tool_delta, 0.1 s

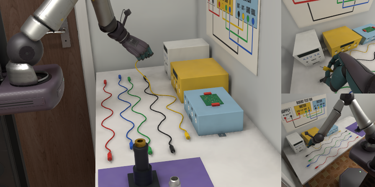R -18 482 1619, 18 77 61, 84 21 -51, 2, tips 18 34 106, 18 57 107, 7 45 63, -10 43 56, -22 42 51. Base. Camera 608, -3 38 93, 100 7 0

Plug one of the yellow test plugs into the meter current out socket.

R474523474490503521498t501509496i502491495m500500501r500500500l500500500
